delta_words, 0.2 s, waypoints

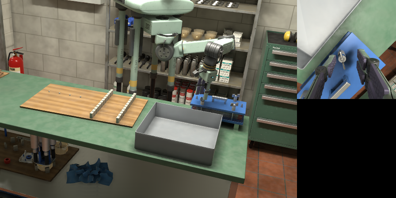R 329 708 1651, -6 99 12, -42 -14 90, 44. Base. Camera 870, 3 42 91, 100 -7 0

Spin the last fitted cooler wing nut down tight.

R left 23 away 5 tipaway 0 B500500500
